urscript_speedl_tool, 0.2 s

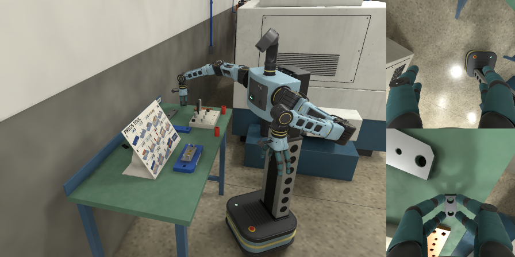R -99 836 1990, 0 100 0, -9 0 100, 17, tips 19 -16 130, 19 17 130, -19 17 130, -19 -16 130. L 320 656 909, 0 100 0, -31 0 95, 112, tips 19 66 131, 19 -66 131, -19 -66 131, -19 66 131. Base. Camera 1738, -1 47 88, 100 3 0

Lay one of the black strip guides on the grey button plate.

speedl(in_tool([0.000, -0.085, -0.013, 0.00, 0.00, 0.04]), a=5) # right
rq_move(250) # right
set_thumb([0.000, 0.000, 0.000]) # right
set_index([0.000, 0.000, 0.000]) # right
set_middle([0.000, 0.000, 0.000]) # right
set_ring([0.000, 0.000, 0.000]) # right
speedl(in_tool([0.000, 0.000, 0.000, 0.00, 0.00, 0.00]), a=5) # left
rq_move(0) # left
set_thumb([0.000, 0.000, 0.000]) # left
set_index([0.000, 0.000, 0.000]) # left
set_middle([0.000, 0.000, 0.000]) # left
set_ring([0.000, 0.000, 0.000]) # left
set_base([0.000, 0.000, 0.00])
